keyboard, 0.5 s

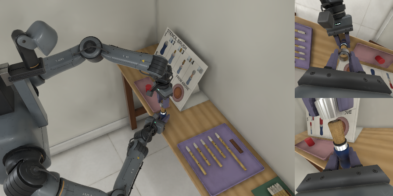R 28 1122 926, 52 26 82, 84 0 -54, 33. L 23 1010 918, 0 100 0, -56 0 83, 35. Base. Camera 1160, -4 73 69, 100 6 0

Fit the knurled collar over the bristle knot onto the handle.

R> x33 L> a1 f20 x35
